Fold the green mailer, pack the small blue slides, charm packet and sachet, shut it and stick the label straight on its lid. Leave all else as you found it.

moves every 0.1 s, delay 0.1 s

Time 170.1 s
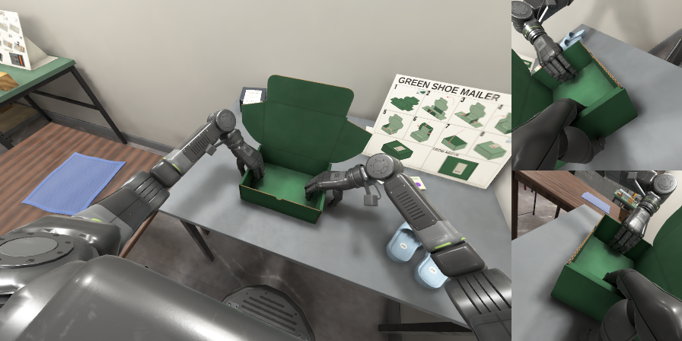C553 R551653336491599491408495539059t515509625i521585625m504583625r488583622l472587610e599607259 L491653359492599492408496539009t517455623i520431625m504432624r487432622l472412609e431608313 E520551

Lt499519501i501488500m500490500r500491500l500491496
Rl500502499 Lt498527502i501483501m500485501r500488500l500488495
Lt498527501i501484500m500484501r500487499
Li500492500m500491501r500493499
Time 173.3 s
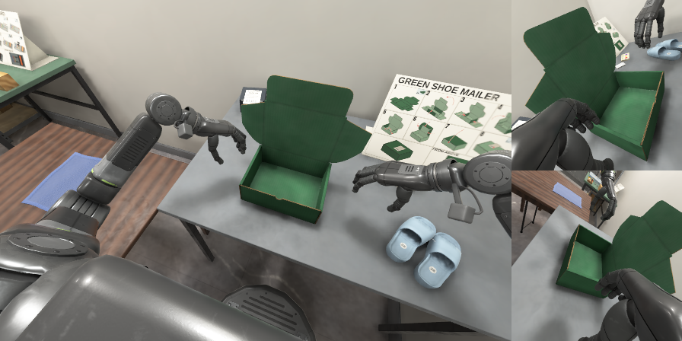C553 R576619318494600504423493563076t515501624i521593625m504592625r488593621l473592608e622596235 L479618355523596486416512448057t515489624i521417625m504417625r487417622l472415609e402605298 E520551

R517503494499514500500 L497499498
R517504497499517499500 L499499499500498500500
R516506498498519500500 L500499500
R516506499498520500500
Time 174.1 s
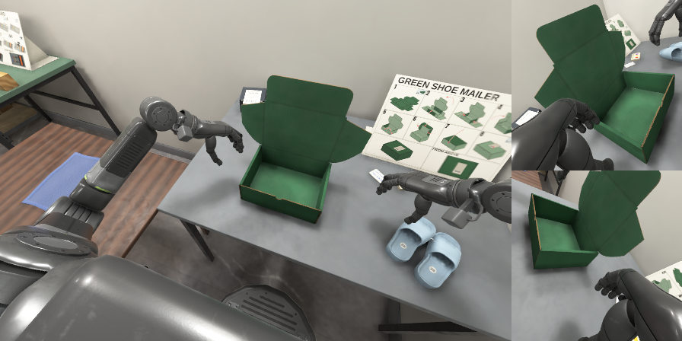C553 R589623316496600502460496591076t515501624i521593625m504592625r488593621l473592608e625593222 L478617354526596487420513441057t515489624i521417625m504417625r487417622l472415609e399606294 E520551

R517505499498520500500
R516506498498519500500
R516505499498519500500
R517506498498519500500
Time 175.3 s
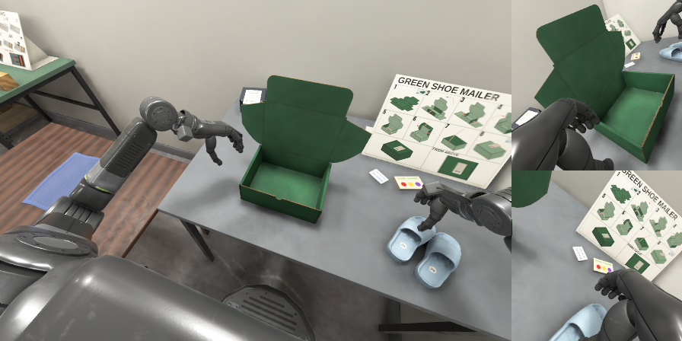C553 R611631314495600496545506589076t515501624i521593625m504592625r488593621l473592608e623597219 L478617354526596487420513441057t515489624i521417625m504417625r487417622l472415609e399606294 E520551

R517505498498519499500
R517506498498519500500
R517505499498519500500
R516506499498519500500
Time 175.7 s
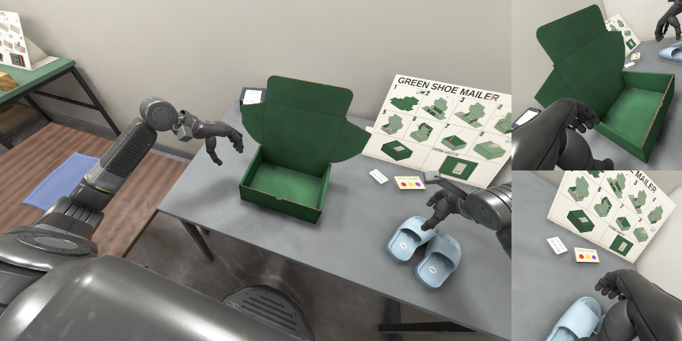C553 R618633314494600496567507573076t515501624i521593625m504592625r488593621l473592608e622598221 L478617354526596487420513441057t515489624i521417625m504417625r487417622l472415609e399606294 E520551

R511503499499513500500
R505501499499506500500
hold
R500499499500500499500
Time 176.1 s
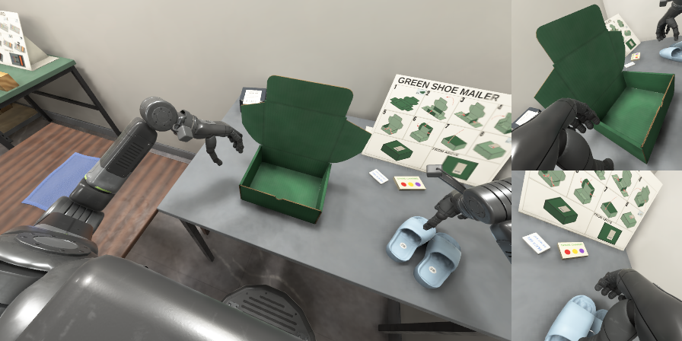C553 R622635313493600495578509562076t515501624i521593625m504592625r488593621l473592608e621600224 L478617354526596487420513441057t515489624i521417625m504417625r487417622l472415609e399606294 E520551

hold
hold
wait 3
R499498498 L499499498
hold
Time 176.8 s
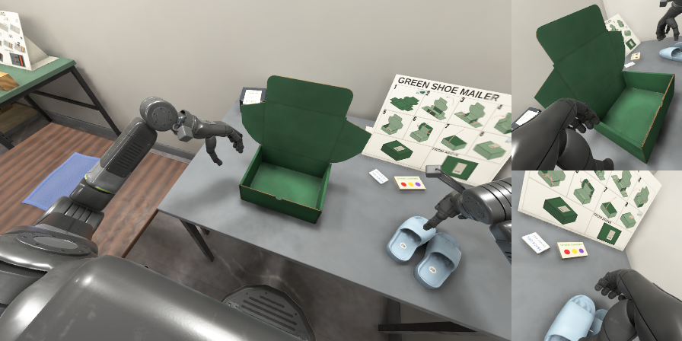C553 R622635313494600495578508562076t515501624i521593625m504592625r488593621l473592608e621600224 L478617354526596487420513441057t515489624i521417625m504417625r487417622l472415609e399606294 E520551

L499499498
hold
hold
R498511500
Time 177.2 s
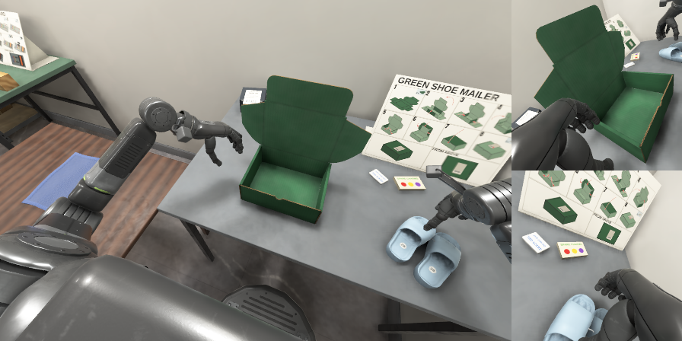C553 R622634313494600495578508562076t515501624i521593625m504592625r488593621l473592608e621600223 L478617354526596487420514441057t515489624i521417625m504417625r487417622l472415609e399606294 E520551

R496522500500500501500
R495526499
R497522499
R498517499
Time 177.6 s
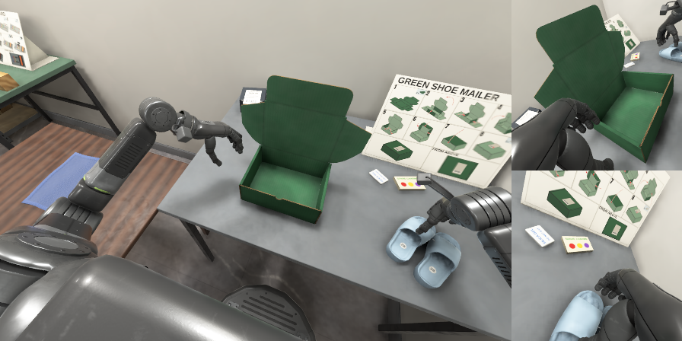C553 R620643313493600495578509562076t515501624i521593625m504592625r488593621l473592608e619603222 L478617354526596487420513441057t515489624i521417625m504417625r487417622l472415609e399606294 E520551

R498514499
R499513499
R499512499
R499508499 L500499500
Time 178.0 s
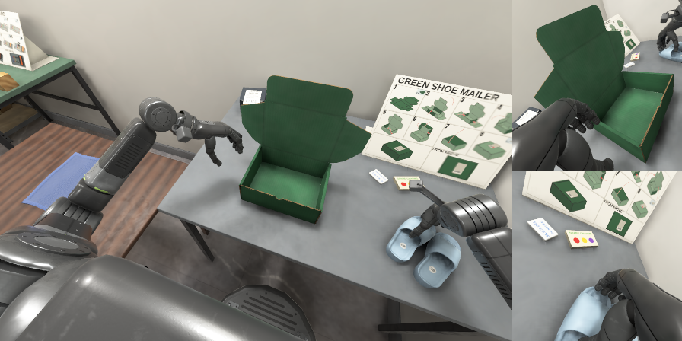C553 R620649312493600495578509562076t515501624i521593625m504592625r488593621l473592608e618605221 L478617354526596487420513441057t515489624i521417625m504417625r487417622l472415609e399606294 E520551

hold
hold
R500500499
Rt500504500i500496500m500496500r500497500l500496501
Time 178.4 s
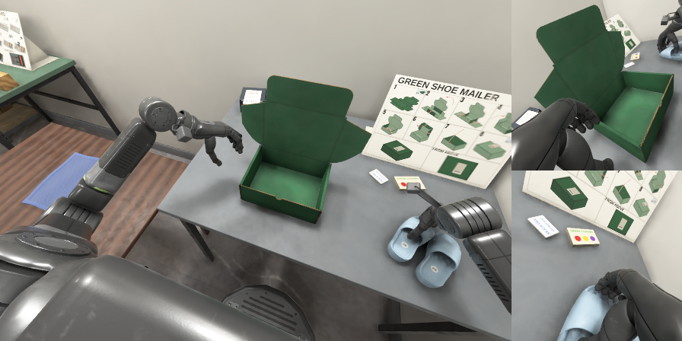C553 R619650312493600495578509562077t515501624i521593625m504593625r488593621l473592608e617606221 L478617354526596487420513441057t515489624i521417625m504417625r487417622l472415609e399606294 E520551

Rt500507500i500494500m500494500r500495500l500494501
Ri500494500r500495500l500496500
Rt500506500i500494500m500495500r500495500l499500499
Rt500501500i500494500m500495500r500495500l499503498
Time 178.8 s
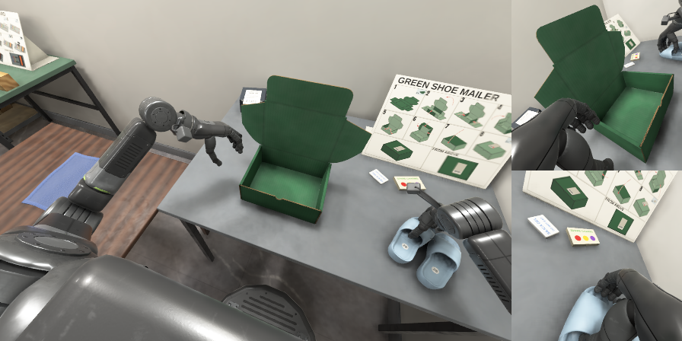C553 R619650312493600495578509562066t515506624i521587625m504588625r488588621l474583611e617606221 L478617354526596487420513441057t515489624i521417625m504417625r487417622l472415609e399606294 E520551

Ri500494500m500495500r500495500l499503498
Ri500495500m500495500r500495500l499508498
Ri500495500m500495500r500495500
Ri500495500m500495500r499495500
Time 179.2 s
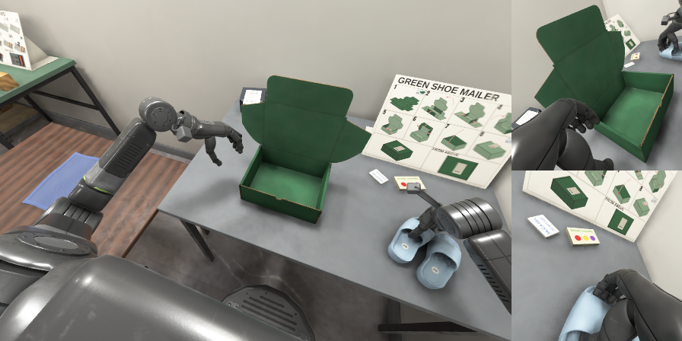C553 R620650312493600495578509562059t515506624i521579625m504583625r488582621l473586610e617606221 L478617354526596487420513441057t515489624i521417625m504417625r487417622l472415609e399606294 E520551

Ri500495500m500495500r499495500
Ri500495500m500496500r500495500
Ri500495500m500496500r500495500
Ri500501500m500496500r501500500
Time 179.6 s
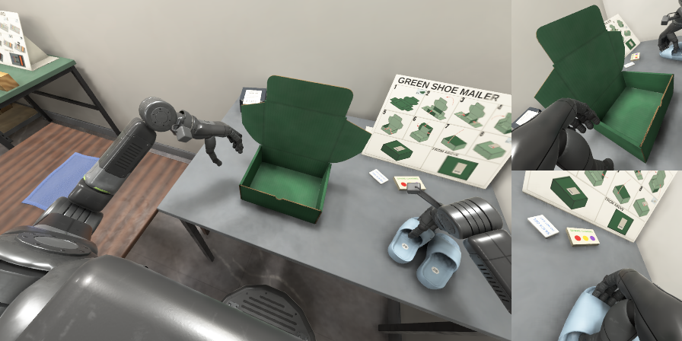C553 R620650312493600495578509562055t515506624i521575625m504577625r487576622l472590609e617605221 L478617354526596487420513441057t515489624i521417625m504417625r487417622l472415609e399606294 E520551

Rm500496500r500501500
Rm500496501
Rt500507501i500497500m500500501r500499500
Rt501515500i500492499m500498499
Rt501523498i500489498m500496498r500497500l500499500
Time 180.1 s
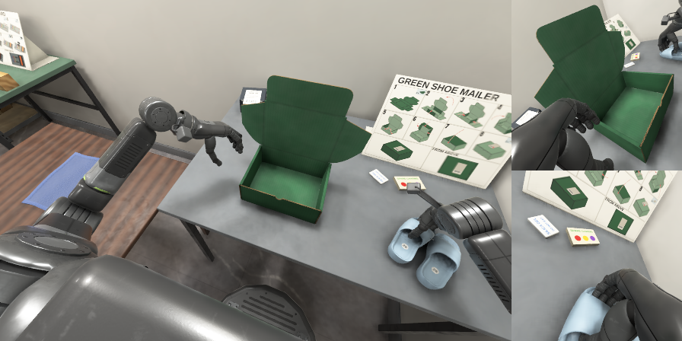C553 R620650312493600495578509562054t515506624i521576625m504574626r488577622l472590609e617605221 L478617354526596487420513441057t515489624i521417625m504417625r487417622l472415609e399606294 E520551

Rt501523498i500488498m500493498
Rt501522498i499486498m500491498r500496499
Rt500521498i499485497r500495499l500498501
hold
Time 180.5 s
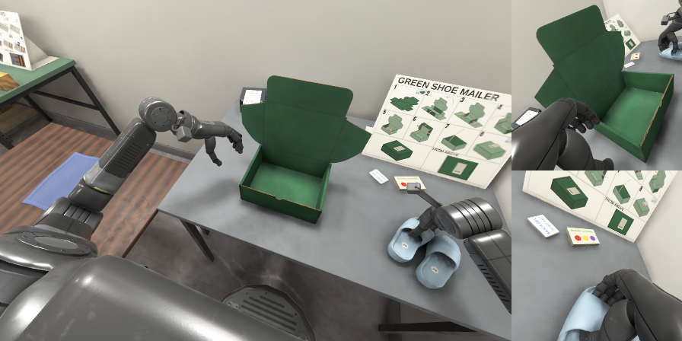C553 R620650312493600495578509562049t516511624i521575626m504575625r487576622l472589609e617605221 L478617354526596487420513441057t515489624i521417625m504417625r487417622l472415609e399606294 E520551

hold
R498491499503500496500i500485497l500501500
R494482498506499492500
R484476499506494492500
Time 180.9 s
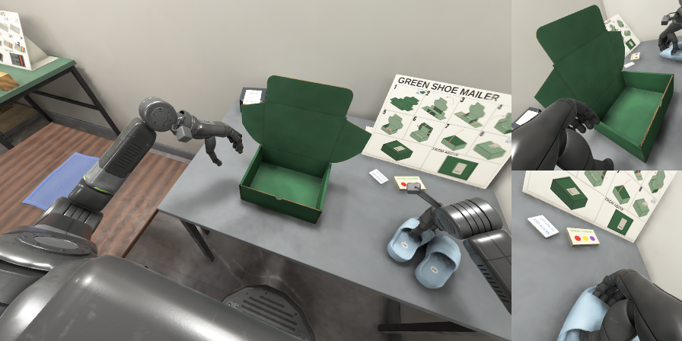C553 R619649312494600496578507562048t516511624i520575626m504574625r487576622l472588610e617605220 L478617354526596487420513441057t515489624i521417625m504417625r487417622l472415609e399606294 E520551

R473475502504488496500
R463474506501484498500
R458474508500481499500t498521497e502496512
R456475509500480500500e502496515
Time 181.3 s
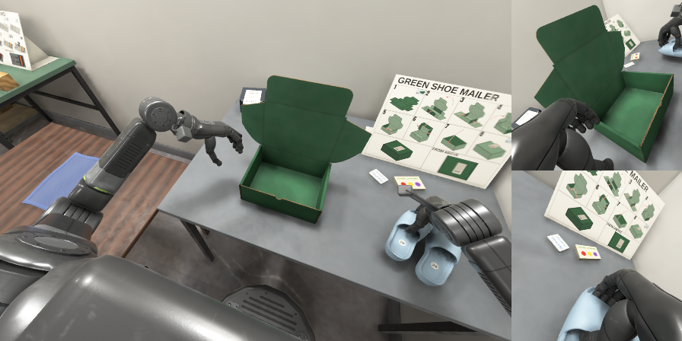C553 R610639313502600503569497573048t516511624i521575626m504574625r487576622l472588610e618605220 L478617354526596487420513441057t515489624i521417625m504417625r487417622l472415609e399606294 E520551

R457474508500480501500
R456473508500480501500
R457474509500480500500
R458479509499480500500
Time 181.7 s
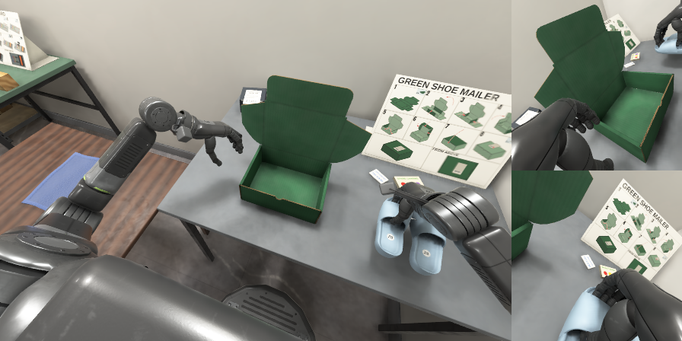C553 R592629316502600503545496589048t515511624i521575626m504574625r487576622l472588610e618604227 L478617354526596487420513441057t515489624i521417625m504417625r487417622l472415609e399606294 E520551

R460485510499480501500
R462491511500480501500
R465495512500480501500
R465498511500480500500
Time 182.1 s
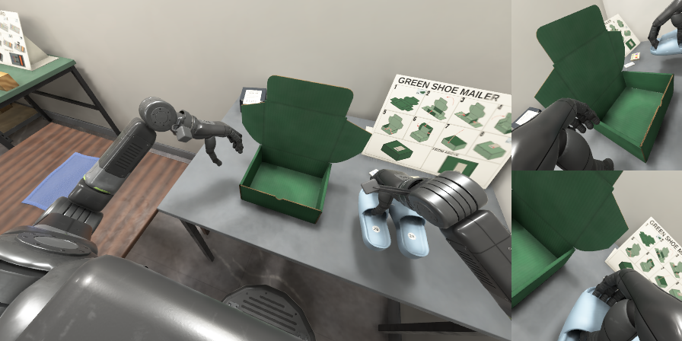C553 R575623321501600503518497598048t515511624i521575626m504574625r487576622l472588610e615604237 L478617354526596487420513441057t515489624i521417625m504417625r487417622l472415609e399606294 E520551

R465498512500480500500
R465498512500480500500
R466498512500480501500
R467498511500480501500
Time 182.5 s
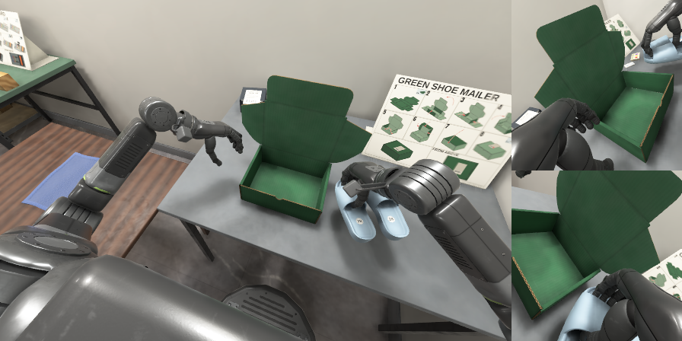C553 R560622326500600503489497599048t515511624i521575626m504574625r487576622l472588610e611605245 L478617354526596487420513441057t515489624i521417625m504417625r487417622l472415609e399606294 E520551

R468499510500480500500
R469500510501480500500
R471501510501480501500
R472501510500480501500
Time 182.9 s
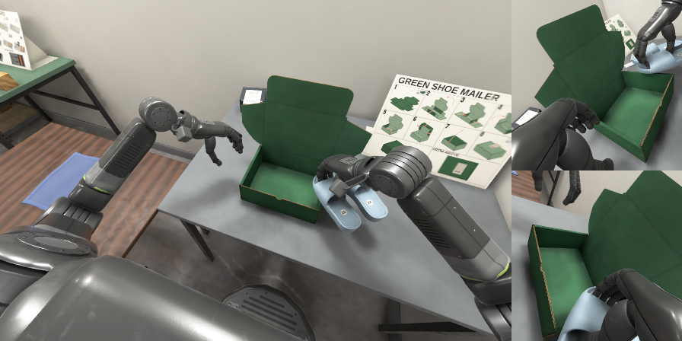C553 R547622330499600503462497592048t515511624i521575626m504574625r487576622l472588610e607604254 L478617354526596487420513441057t515489624i521417625m504417625r487417622l472415609e399606294 E520551

R473500509500480500500
R472500509500480500500
R472501509500480500500
R472501510500480500500t498520498m501491497
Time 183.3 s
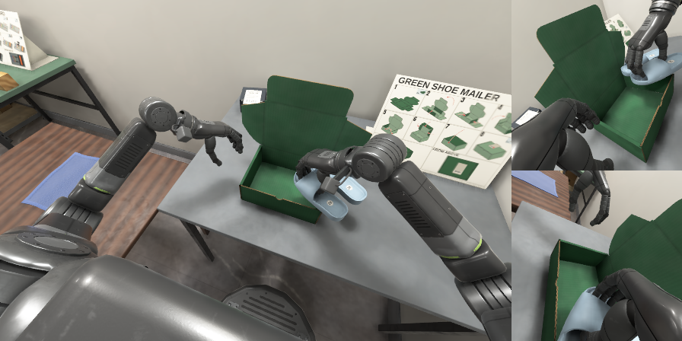C553 R535623334498600502437497577048t515511624i521575626m504574625r487576622l472588610e601603262 L478617354526596487420513441057t515489624i521417625m504417625r487417622l472415609e399606294 E520551

R473501509500481500500
R473500510501481501500
R472501509500480501500
R472500509500480500500
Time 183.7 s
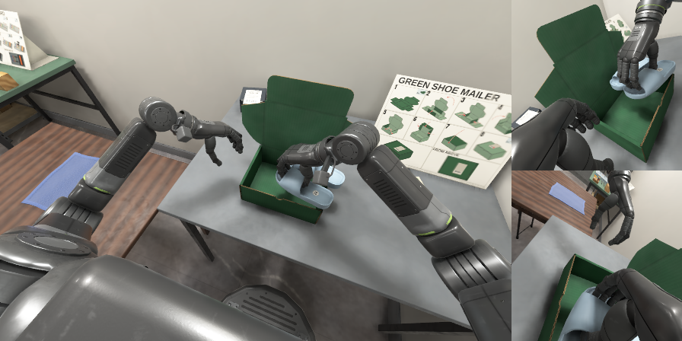C553 R523624338498600501418497557048t515511624i521575626m504574625r487576622l472588610e594600270 L478617354526596487420513441057t515489624i521417625m504417625r487417622l472415609e399606293 E520551

R474500508500481500500
R483500505501488500500
hold
R501498499
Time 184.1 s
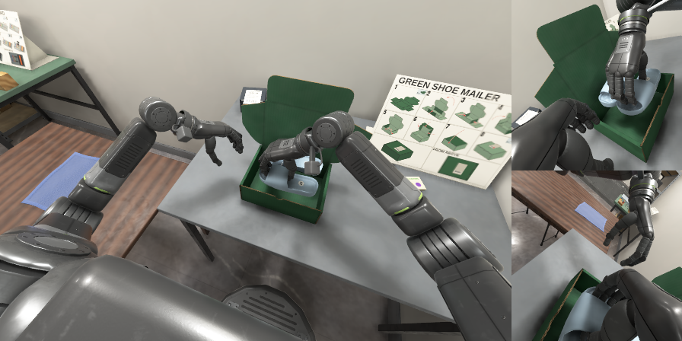C553 R513625342497600500406497535048t514511624i521575626m504574625r487576622l472588610e585597278 L478618354526596487420513441057t515489624i521417625m504417625r487417622l472415609e400606293 E520551

hold
hold
hold
R500513499
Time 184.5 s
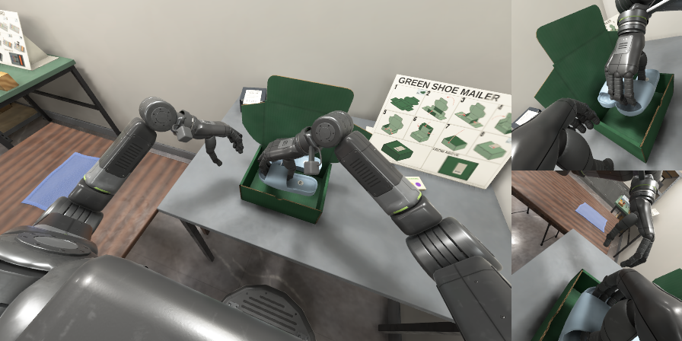C553 R513624342497600501406497535048t514511624i521575626m504574625r487576622l472588610e585597278 L478617354526596487420513441057t515489624i521417625m504417625r487417622l472415609e399606294 E520551

R499527499
R499534499
R499533500500500501500
R499531499
